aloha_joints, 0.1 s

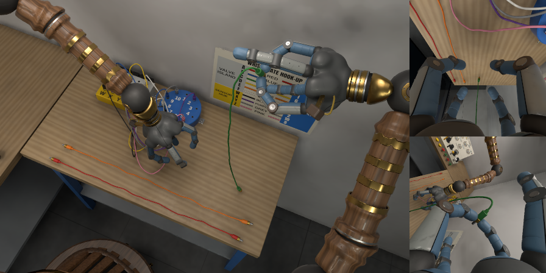R joints 50 71 -47 86 132 -98 13, 662 -227 650, -20 92 -34, 85 34 40, 7, tips 0 -14 162, 115 0 177, 0 13 161, -116 0 177. L joints 27 92 -122 111 72 -33 -30, 593 -57 152, 10 -44 -89, 55 77 -32, 80, tips 0 50 179, 49 0 179, 0 -50 179, -49 0 179. Torso joints 513. Base. Camera 214 -379 1243, 39 23 -89, 59 -81 5
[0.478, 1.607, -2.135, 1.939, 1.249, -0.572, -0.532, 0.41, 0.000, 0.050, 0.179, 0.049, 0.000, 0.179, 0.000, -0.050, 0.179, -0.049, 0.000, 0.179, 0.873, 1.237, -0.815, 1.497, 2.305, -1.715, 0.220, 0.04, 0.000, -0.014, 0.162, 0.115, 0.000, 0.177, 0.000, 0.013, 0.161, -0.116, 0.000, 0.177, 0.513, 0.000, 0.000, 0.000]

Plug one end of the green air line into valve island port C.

[0.479, 1.606, -2.134, 1.941, 1.247, -0.573, -0.530, 0.41, 0.000, 0.050, 0.179, 0.050, 0.000, 0.179, 0.000, -0.050, 0.178, -0.050, 0.000, 0.179, 0.873, 1.236, -0.815, 1.497, 2.305, -1.715, 0.220, 0.00, 0.000, -0.006, 0.156, 0.115, 0.000, 0.177, 0.000, 0.000, 0.152, -0.116, 0.000, 0.177, 0.513, 0.000, 0.000, 0.000]
